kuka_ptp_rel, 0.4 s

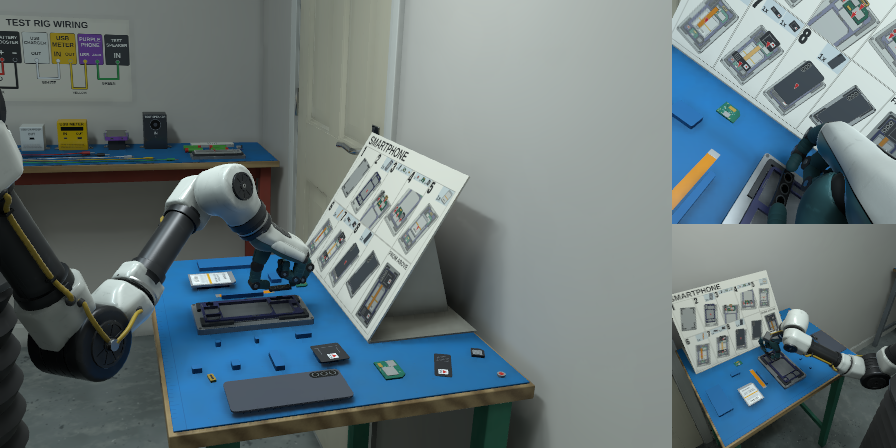R joints 21 7 103 -14 -89 43, 523 -321 37, 8 9 -99, 71 -70 -1, 21, tips 17 21 107, 17 70 108, 6 45 63, -10 42 56, -22 42 51. Torso joints 320. Base. Camera -452 -801 480, 89 35 -28, 38 -93 4

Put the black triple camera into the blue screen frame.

PTP_REL {A1 1.35, A2 -1.23, A3 -3.68, A4 -3.18, A5 1.10, A6 3.47}
GRIP(5.8)
